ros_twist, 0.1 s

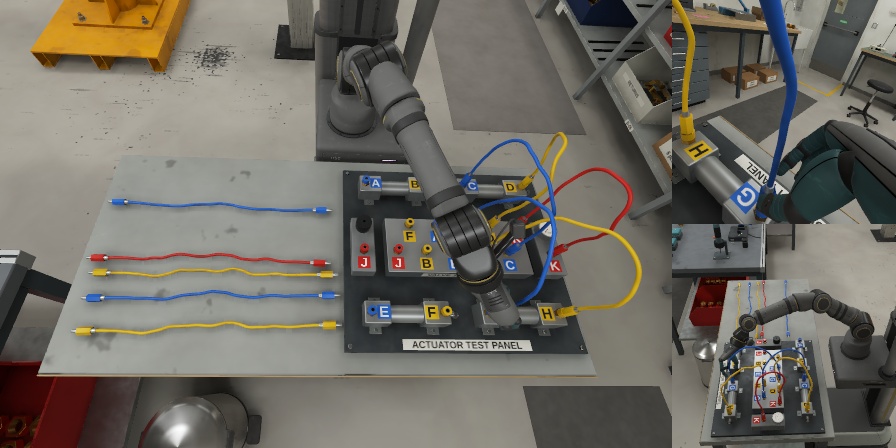R 637 253 931, -14 48 -87, 97 26 -1, 13, tips 13 21 104, 13 57 105, 6 37 61. Base. Camera 755 -71 1482, -45 4 -89, -1 100 5

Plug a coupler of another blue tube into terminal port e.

twist: {linear: {x: 0.018, y: -0.081, z: 0.130}, angular: {x: 0.00, y: 0.00, z: 0.00}}
gripper: {position: 0.012}
thumb: {thumb_x: 0.000, thumb_y: 0.000, thumb_z: 0.000}
index: {index_x: 0.000, index_y: 0.000, index_z: 0.000}
middle: {middle_x: 0.000, middle_y: 0.000, middle_z: 0.000}
cmd_vel: {linear: {x: 0.000, y: 0.000}, angular: {z: 0.00}}
